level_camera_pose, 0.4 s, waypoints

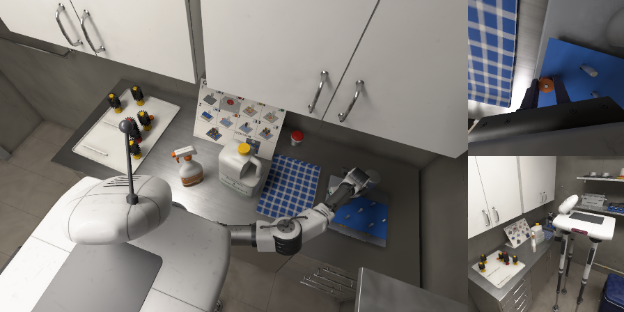R 465 1063 439, -1 100 1, 99 1 13, 28. Base. Camera 1124, 2 85 53, 100 -3 0
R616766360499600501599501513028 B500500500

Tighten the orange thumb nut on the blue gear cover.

R616766359499600500600501497020
